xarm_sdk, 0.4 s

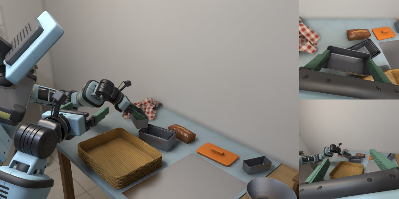R 395 -262 426, 56 83 -7, 83 -56 6, 110. L 632 222 149, 73 8 -67, 11 -99 0, 103. Base. Camera 400 -1064 809, 20 89 -41, 98 -22 0
right.set_servo_cartesian([395.3, -262.5, 425.6, 139.6, -84.7, 96.5])
right.set_gripper_position(850)
left.set_servo_cartesian([631.6, 222.1, 148.6, 179.9, -47.6, 6.5])
left.set_gripper_position(792)
base.move(0.0, 0.0, 0.0)

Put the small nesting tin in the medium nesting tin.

right.set_servo_cartesian([395.2, -262.7, 425.7, 139.3, -84.8, 96.8])
left.set_servo_cartesian([663.1, 202.7, 149.4, 180.7, -47.6, 23.4])
left.set_gripper_position(834)
base.move(0.3, -0.1, 0.0)
